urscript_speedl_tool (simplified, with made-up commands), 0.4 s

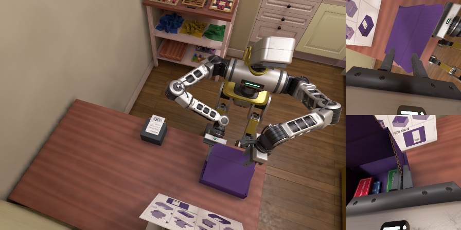R 151 1102 396, -35 36 -86, -92 3 39, 2. L 284 931 338, -28 96 -6, 20 12 97, 40. Base. Camera 2059, -2 86 51, 100 3 0

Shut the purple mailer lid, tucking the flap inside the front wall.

right: speedl(in_tool([0.000, 0.000, 0.000, 0.00, 0.00, 0.00]), a=5)
right: rq_move(255)
left: speedl(in_tool([0.039, 0.022, 0.112, -0.16, -0.08, 0.33]), a=5)
left: rq_move(162)
set_base([0.000, 0.000, 0.000])
